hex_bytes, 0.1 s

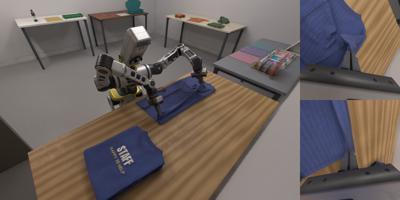R 79 682 653, 35 85 -40, 55 -53 -64, 3. L 433 632 970, 46 88 9, 81 -38 -45, 3. Base. Camera 1540, 1 65 76, 100 -2 0

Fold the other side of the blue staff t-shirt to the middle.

7FE7D57FC7CF7FE7FDFD982C78A80C7D17B37A9FCD800800800
